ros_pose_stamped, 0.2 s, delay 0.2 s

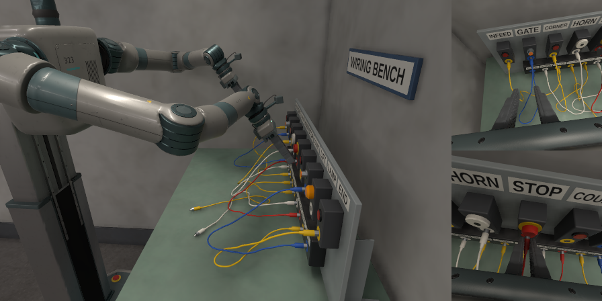R 768 98 204, 58 0 -81, 1 -100 0, 13. L 610 409 322, 57 1 -82, 2 -100 0, 34. Base. Camera 666 -794 607, -13 91 -38, 99 12 -3
right_pose: {position: {x: 0.7677, y: 0.0983, z: 0.2041}, orientation: {x: -0.952, y: -0.005, z: -0.306, w: 0.000}}
right_gripper: {position: 0.0125}
left_pose: {position: {x: 0.6104, y: 0.4085, z: 0.3216}, orientation: {x: -0.954, y: -0.009, z: -0.300, w: 0.001}}
left_gripper: {position: 0.0341}
base: {forward: 0.0000, left: 0.0000, turn_left: 0.000}

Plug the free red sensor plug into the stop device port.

right_pose: {position: {x: 0.7673, y: 0.0985, z: 0.2047}, orientation: {x: -0.952, y: -0.009, z: -0.306, w: 0.001}}
right_gripper: {position: 0.0367}
left_pose: {position: {x: 0.6107, y: 0.4085, z: 0.3212}, orientation: {x: -0.954, y: -0.009, z: -0.300, w: 0.001}}
base: {forward: -0.0001, left: 0.0000, turn_left: 0.000}
